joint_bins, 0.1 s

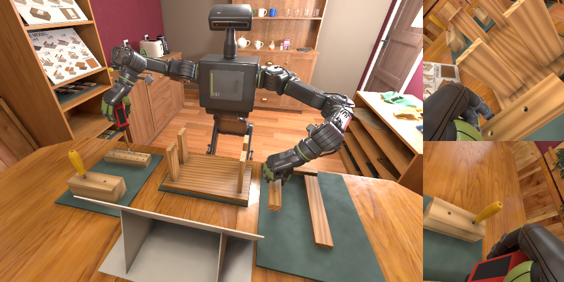R joints 135 70 -118 121 71 -90 68, 437 -365 1025, -5 -16 -99, 91 -40 1, 36, tips 15 20 124, 21 72 125, 4 72 125, -12 71 122, -27 86 110. L joints 78 52 -71 77 114 -79 -69, 520 250 902, 6 0 -100, 2 100 0, 18, tips 15 -23 124, 15 -69 125, 7 -44 66, -10 -41 58, -22 -41 53. Torso joints 348. Base. Camera 1055 164 1397, -81 -20 -56, -24 97 0

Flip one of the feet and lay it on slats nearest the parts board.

128 128 128 128 128 128 128 56 128 128 128 128 128 128 128 128 128 128 128 128 128 128 128 133 133 132 136 130 122 135 10 128 128 128 128 128 128 128 128 128 128 128 128 128 128 128 128 128 128 128
